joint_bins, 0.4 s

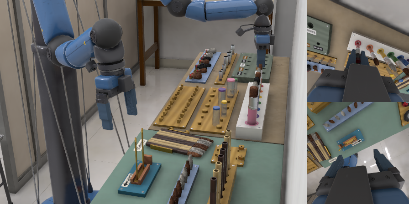R joints 23 18 99 3 -111 -22, 515 -394 200, 12 0 -99, 0 -100 0, 94. L joints 21 32 63 0 -95 6, 586 413 130, 2 1 -100, 46 -89 0, 16. Torso joints 833. Base. Camera 1201 -1242 704, -52 76 -39, 83 56 -2

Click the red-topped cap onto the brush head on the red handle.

130 127 130 129 127 127 255 128 124 135 128 126 128 0 128 128 128 128
